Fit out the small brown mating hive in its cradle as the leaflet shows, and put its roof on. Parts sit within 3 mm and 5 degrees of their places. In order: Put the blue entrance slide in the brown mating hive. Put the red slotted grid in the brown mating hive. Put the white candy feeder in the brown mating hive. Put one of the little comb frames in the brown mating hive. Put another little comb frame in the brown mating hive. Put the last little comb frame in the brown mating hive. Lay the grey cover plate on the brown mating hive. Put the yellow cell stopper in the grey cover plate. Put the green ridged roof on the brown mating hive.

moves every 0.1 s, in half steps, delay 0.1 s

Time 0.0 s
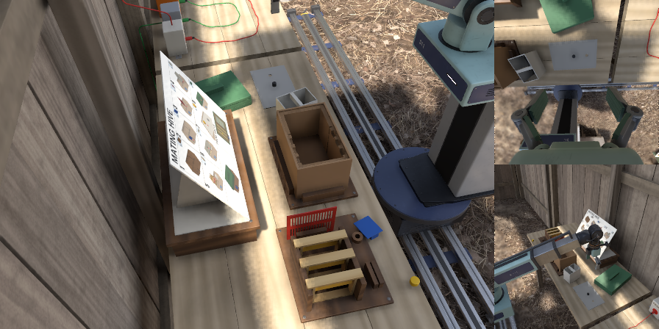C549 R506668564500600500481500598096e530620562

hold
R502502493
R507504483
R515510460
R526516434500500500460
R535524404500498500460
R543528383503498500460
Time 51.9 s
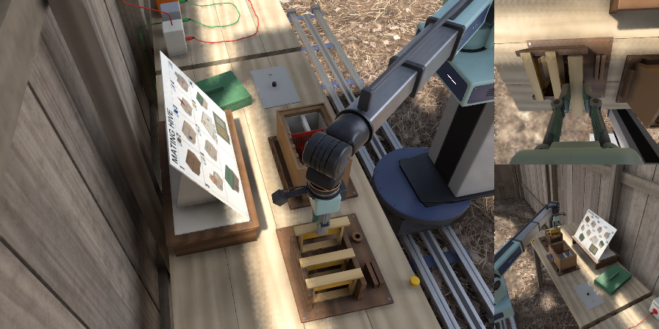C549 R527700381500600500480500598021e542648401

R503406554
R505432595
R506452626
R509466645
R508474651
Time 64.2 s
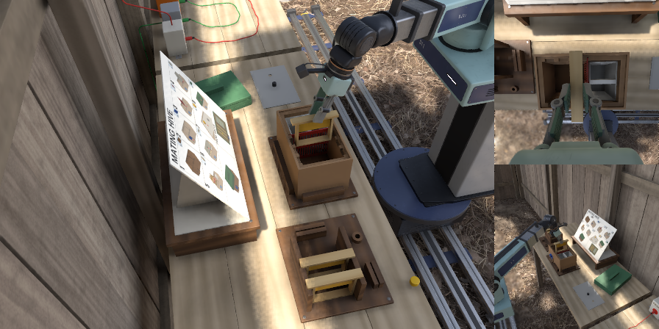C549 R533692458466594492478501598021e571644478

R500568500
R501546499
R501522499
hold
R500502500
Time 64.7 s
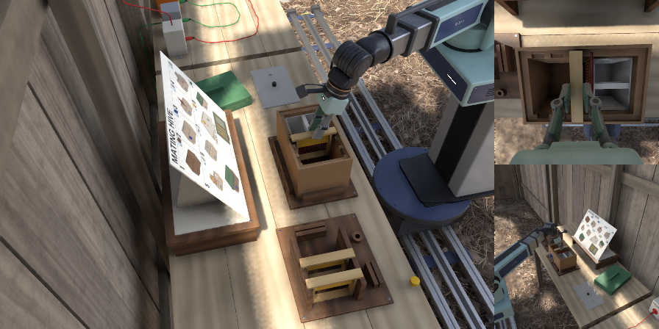C549 R533706458466594492478501598021e571655479

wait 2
R500502503499500501500
R500504503
R501510501
R500514500
R500518500
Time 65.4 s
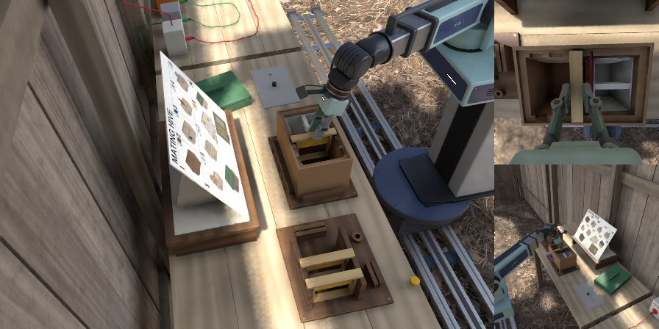C549 R533707459466594491478501598021e572656479

R500518500
hold
R500506500
hold
hold
R500502500500500500510
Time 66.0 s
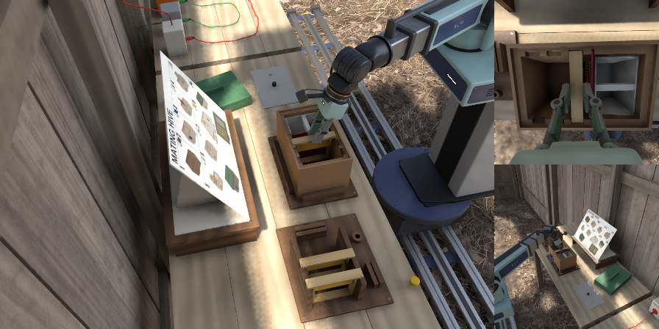C549 R533710459466594491478501598021e572659479

R500502500499500501504
R500496500
R500484500
R499464496500500500500
R499446487
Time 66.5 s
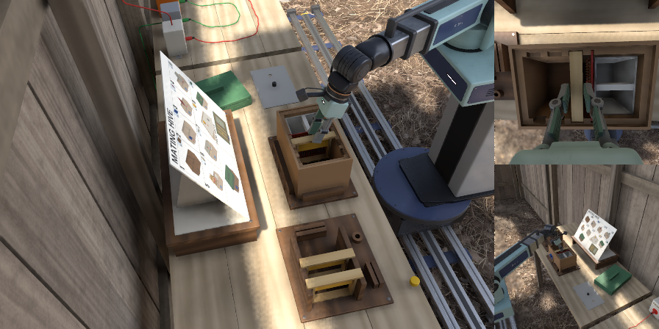C549 R533708459466593491478502598025e572658480

R499442460500500497511
R498450426502500496500
R496466394503502492500
R496484372505502488500
R497494361504502483500
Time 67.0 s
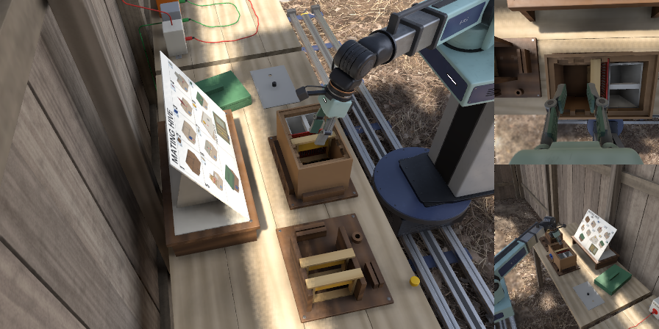C549 R533698445469595492479501598036e569649469

R497500358502500482500
R497500358504500480500
R497502358504500480500
R498502357504502480500
R498502360504502480500
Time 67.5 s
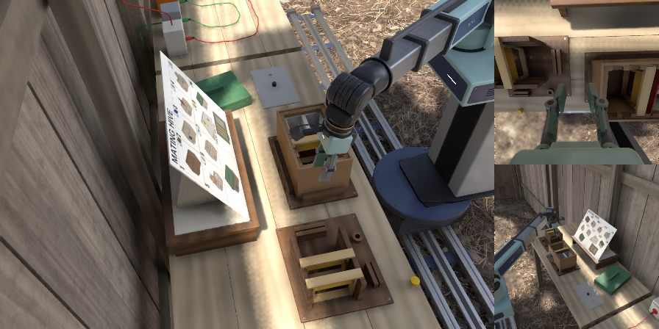C549 R532698414482598496480501598036e559646438

R498500360504502480500
R498500360504500480500
R497504361504500483500
R496514364502500487500
R497530382502500490500
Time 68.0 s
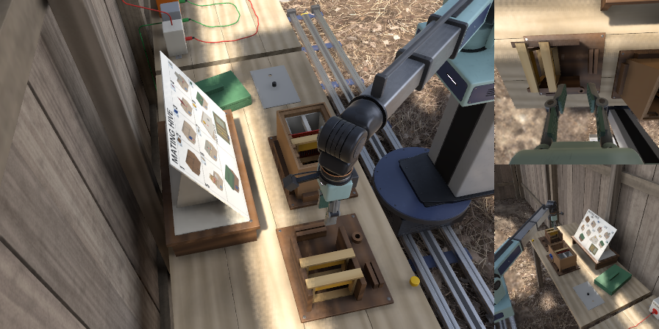C549 R531698383496600499481500598036e549645406

R496548415
R499554450
R500548479
R500534494
hold
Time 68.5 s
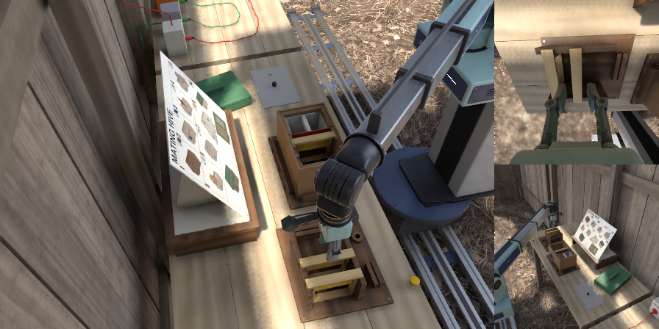C549 R531708368500600500481500598036e546652388

hold
hold
R500508500
R500516500499500499500
R500528500
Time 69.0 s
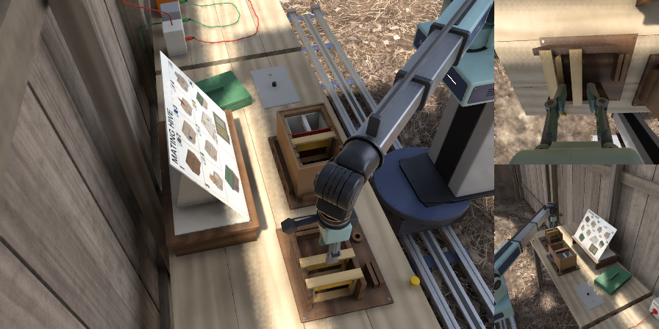C549 R531710368500600500481500598036e546655389

R499532501
R500532500
R500524500
hold
R500504500
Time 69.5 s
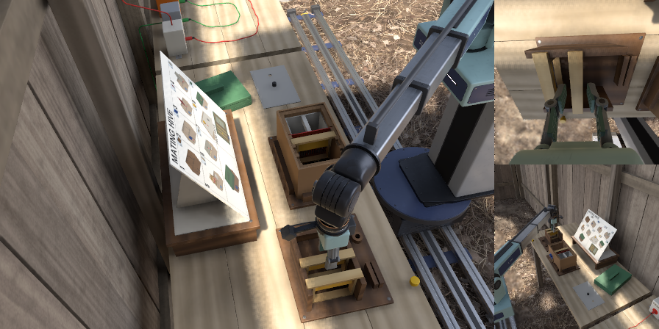C549 R531716368500600500481501598036e545660389

hold
R500500500500502500478
hold
hold
hold
hold
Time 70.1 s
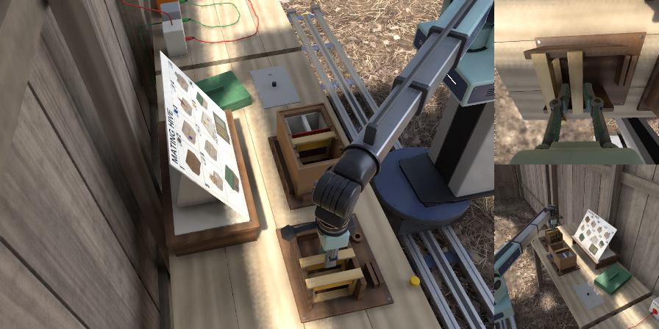C549 R531716368500600500481501598021e545661389

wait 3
R500490500500500500490
R500474500
R500446500
R500422500
R500396500
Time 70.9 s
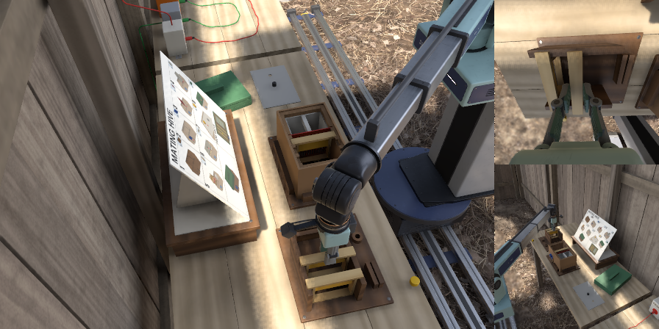C549 R531712368500600499481501598021e545657389

R500382503
R502386517
R501402537
R503428572
R503446605
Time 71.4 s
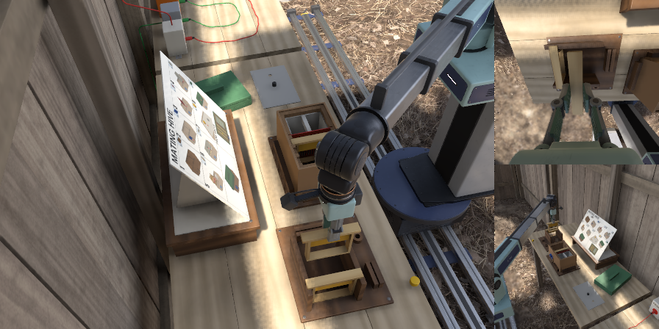C549 R531689371500600499481501598021e545636391

R505462629
R503472639
R503478642
R505480643
R505482643501498499500
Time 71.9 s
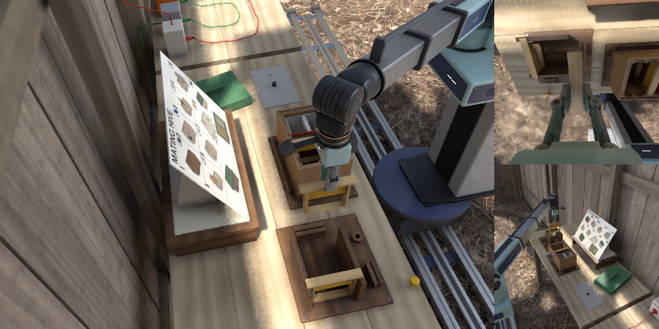C549 R532680397500600499481501598021e547629417

R505480643
R503480642
R505482641
R504488636
R504500628
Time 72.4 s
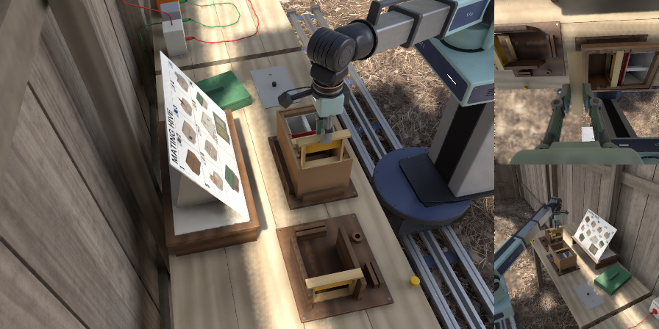C549 R533676429501600499481501598021e550626446

R503522599
R502542568
R501546534
R501538513
R500520503
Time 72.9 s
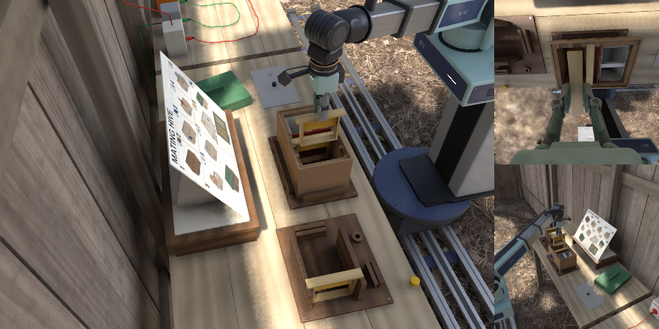C549 R533681449501600499481501598021e552630464

hold
hold
hold
R500512500
R500528500499500501500
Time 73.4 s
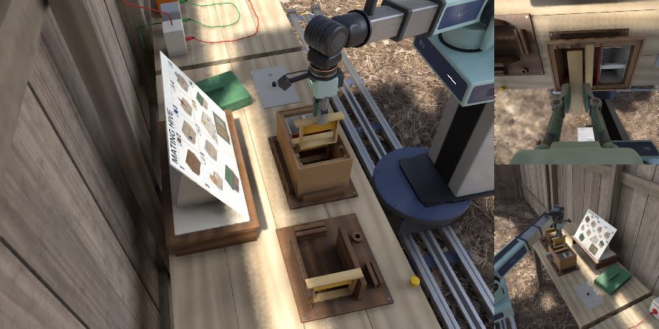C549 R533683449501600500481500598021e552633465

R500556500
R500576500
R499588499
R500588500
R500570500
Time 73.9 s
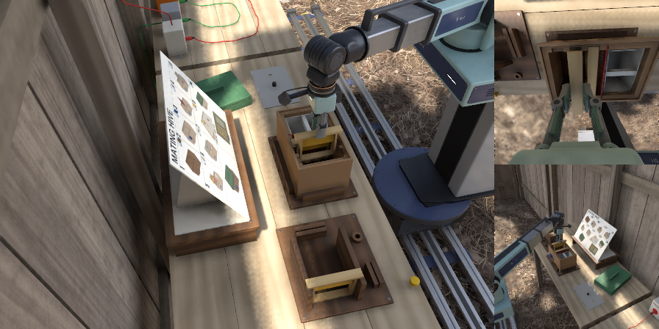C549 R533698449500600499481501598021e552643465

R500546500
R500522500
hold
hold
hold
